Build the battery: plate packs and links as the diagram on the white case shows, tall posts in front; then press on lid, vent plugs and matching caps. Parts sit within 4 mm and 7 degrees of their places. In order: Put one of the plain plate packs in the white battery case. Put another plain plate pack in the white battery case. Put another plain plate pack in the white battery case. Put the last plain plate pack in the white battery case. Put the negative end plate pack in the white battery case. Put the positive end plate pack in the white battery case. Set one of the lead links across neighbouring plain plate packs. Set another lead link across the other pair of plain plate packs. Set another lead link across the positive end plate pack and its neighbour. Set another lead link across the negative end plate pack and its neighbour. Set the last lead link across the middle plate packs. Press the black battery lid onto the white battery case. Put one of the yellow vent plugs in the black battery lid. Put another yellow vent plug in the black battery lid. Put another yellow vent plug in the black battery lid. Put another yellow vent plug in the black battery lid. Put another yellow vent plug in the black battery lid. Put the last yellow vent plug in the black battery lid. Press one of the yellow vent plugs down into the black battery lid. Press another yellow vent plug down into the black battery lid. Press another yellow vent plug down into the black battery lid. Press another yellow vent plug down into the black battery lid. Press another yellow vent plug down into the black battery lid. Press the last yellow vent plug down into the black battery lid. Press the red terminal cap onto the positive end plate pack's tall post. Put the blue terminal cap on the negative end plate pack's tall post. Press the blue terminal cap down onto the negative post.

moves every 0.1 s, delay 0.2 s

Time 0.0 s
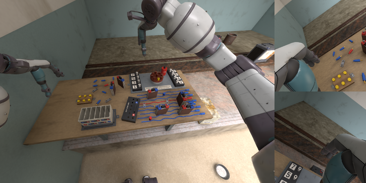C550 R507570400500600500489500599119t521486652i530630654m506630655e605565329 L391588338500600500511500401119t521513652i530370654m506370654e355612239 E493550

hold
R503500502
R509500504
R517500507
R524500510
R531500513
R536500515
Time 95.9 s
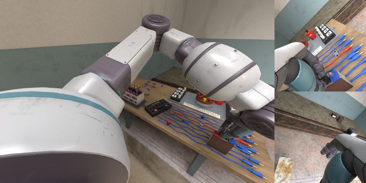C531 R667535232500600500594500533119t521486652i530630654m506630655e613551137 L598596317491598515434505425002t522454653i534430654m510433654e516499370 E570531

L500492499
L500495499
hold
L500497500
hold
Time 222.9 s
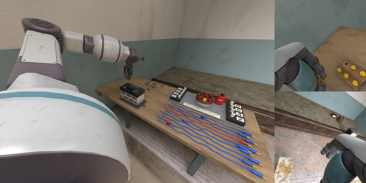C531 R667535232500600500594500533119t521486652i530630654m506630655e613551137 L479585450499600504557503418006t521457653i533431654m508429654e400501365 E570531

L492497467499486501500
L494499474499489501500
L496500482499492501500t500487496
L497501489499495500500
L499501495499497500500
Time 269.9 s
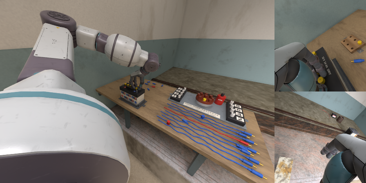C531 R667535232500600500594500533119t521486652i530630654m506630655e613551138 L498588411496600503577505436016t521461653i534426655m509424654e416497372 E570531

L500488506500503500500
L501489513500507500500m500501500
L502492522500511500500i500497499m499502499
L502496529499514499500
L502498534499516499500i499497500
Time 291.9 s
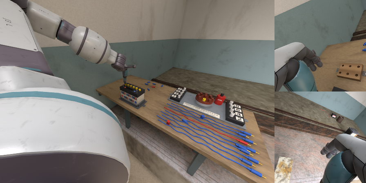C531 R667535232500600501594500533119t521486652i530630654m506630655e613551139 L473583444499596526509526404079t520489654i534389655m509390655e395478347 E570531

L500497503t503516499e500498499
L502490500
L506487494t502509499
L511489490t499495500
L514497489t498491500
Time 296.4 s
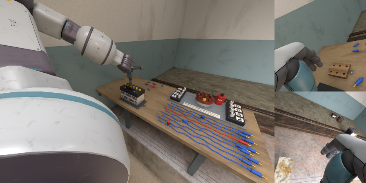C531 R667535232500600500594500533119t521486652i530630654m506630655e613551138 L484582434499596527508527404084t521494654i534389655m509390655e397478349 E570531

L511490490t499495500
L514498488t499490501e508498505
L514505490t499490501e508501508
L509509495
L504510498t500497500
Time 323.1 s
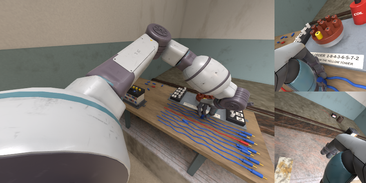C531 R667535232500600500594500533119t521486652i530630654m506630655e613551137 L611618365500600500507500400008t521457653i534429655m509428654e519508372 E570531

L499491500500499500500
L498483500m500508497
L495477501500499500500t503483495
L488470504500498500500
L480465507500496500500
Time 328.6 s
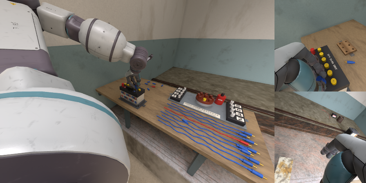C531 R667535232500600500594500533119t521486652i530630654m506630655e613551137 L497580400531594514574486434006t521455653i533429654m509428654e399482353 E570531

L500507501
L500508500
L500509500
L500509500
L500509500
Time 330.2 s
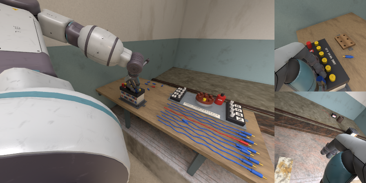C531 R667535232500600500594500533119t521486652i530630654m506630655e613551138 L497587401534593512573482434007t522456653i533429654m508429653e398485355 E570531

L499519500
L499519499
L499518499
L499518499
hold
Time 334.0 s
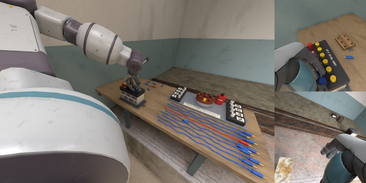C531 R667535232500600500594500533119t521486652i530630654m506630655e613551137 L497581400532594511574483435025t521465653i534419655m509419655e397483352 E570531

L503460501495501513500m500501500
L504460501494501516500
L504463501494502516500
L504470500495502515500
L503477500496501512500
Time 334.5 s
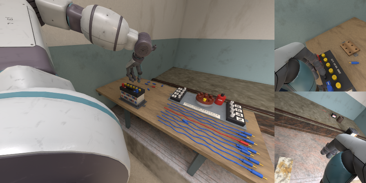C531 R667535232500600500594500533119t521486652i530630654m506630655e613551137 L497562400509600503575495434025t521465653i534419655m509420655e405476352 E570531

L502488500497501508500
hold
hold
hold
hold
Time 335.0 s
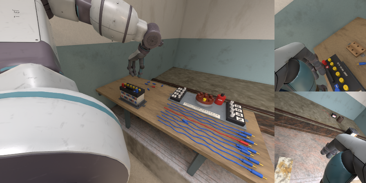C531 R667535232500600500594500533119t521486652i530630654m506630655e613551137 L498557400500600500574500433025t521465653i534419655m509420655e412472354 E570531

L498500500501498501500t500504500i500496500m500496500
L497500501502496502500t500507500i500493500m500492500
L495501502503495503500t500510500i500490500m500489500
L494502503504494504500t500511500i500489500m500489500
L491504504505492506500t500512500i500489500m500489500
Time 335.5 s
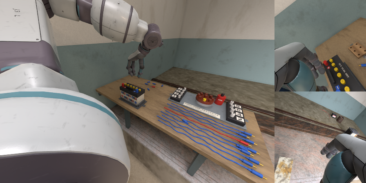C531 R667535232500600500594500533119t521486652i530630654m506630655e613551137 L496558401497600503578504437041t521472653i534411655m509411655e413471354 E570531

L490505504505490507500t500512500i500489500m500489500
L490507504505490508500t500512500i500489500m500489500
L490510504505490508500t500511500i500489500m500489500
L490514504505490508500t500510500i500490500m500490500e530489503
L490518505504490508500e538484501
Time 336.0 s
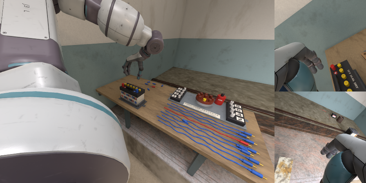C531 R667535232500600500594500533119t521486652i530630654m506630655e613551137 L490561403483598510586520452076t521490653i534394655m509394655e422467355 E570531

L492522504503491508500e535491505
L494525503503493506500e526503512
L496524502502496503500
L497518502501498501500
L499510500
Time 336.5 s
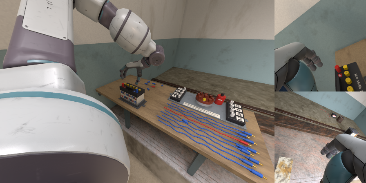C531 R667535232500600500594500533119t521486652i530630654m506630655e613551137 L486571405472595512588530464085t521495653i534389655m509389655e436465359 E570531

hold
hold
hold
L500504501499500501500
L500507501
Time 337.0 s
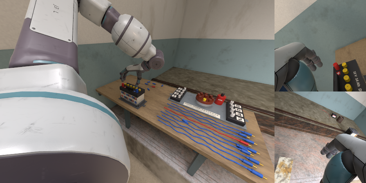C531 R667535232500600500594500533119t521486652i530630654m506630655e613551137 L486574405472595512588531465085t521495653i534389655m509389655e438466360 E570531

L500510501499501501500
L500510500
L500512500
L500514500
L500517500
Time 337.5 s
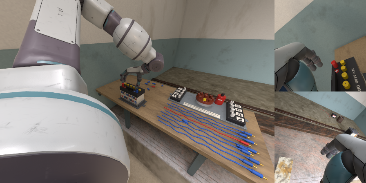C531 R667535232500600500594500533119t521486652i530630654m506630655e613551138 L486578405471595512588531464082t521492653i534389655m509389655e439468363 E570531

L499521500t500504500
L498523502
L497524503t500509501
L496523503t500511501
Lt500514501
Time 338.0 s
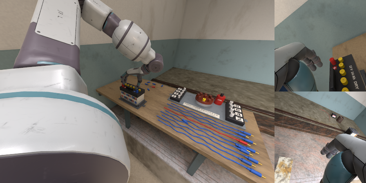C531 R667535232500600501594500533119t521486652i530630654m506630655e613551139 L488580406476596512589527463077t521487653i534389655m509389655e437470365 E570531

Lt500516500
L496523503t500517500
L496522503t500519499
L497513503t499520499
L497504503t499521499
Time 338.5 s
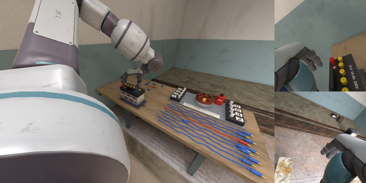C531 R667535232500600501594500533119t521486652i530630654m506630655e613551139 L487579406478597511590525463079t522488654i534389655m509389655e436470364 E570531

L498496503t499520498
L500489501t499518498
L501482499
L500478499t500493501
L499481499t501487501
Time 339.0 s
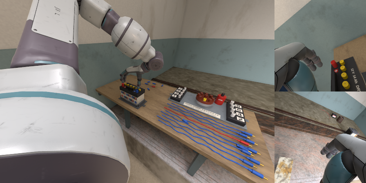C531 R667535232500600500594500533119t521486652i530630654m506630655e613551137 L486575405472595511588530463100t521509652i534389655m509389655e437466360 E570531

L499486500t501487501
L500493501t500492500
hold
hold
hold
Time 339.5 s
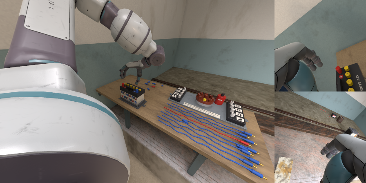C531 R667535232500600500594500533119t521486652i530630654m506630655e613551137 L486569405471595511588531464085t521495653i534389655m509389655e437464358 E570531

L500493499
L500485500
L500477500
L500472500
L500469500
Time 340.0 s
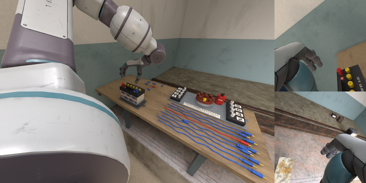C531 R667535232500600500594500533119t521486652i530630654m506630655e613551137 L486563405471595511588531464085t521495653i534389655m509389655e436461355 E570531

L500470500
L500475500
L500481500
L500489500
hold
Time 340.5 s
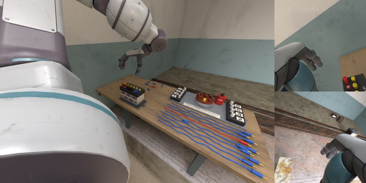C531 R667535232500600500594500533119t521486652i530630654m506630655e613551137 L486549405471595512588531464085t521495653i534389655m509389655e433456349 E570531

hold
hold
hold
hold
hold
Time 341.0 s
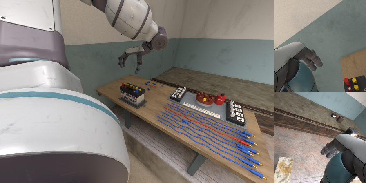C531 R667535232500600500594500533119t521486652i530630654m506630655e613551137 L486549405471595512588531464085t521495653i534389655m509389655e433456348 E570531

hold
hold
hold
hold
hold
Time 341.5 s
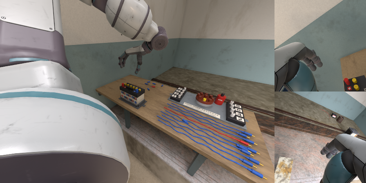C531 R667535232500600500594500533119t521486652i530630654m506630655e613551137 L486549405471595512588531464085t521495653i534389655m509389655e433456348 E570531

done
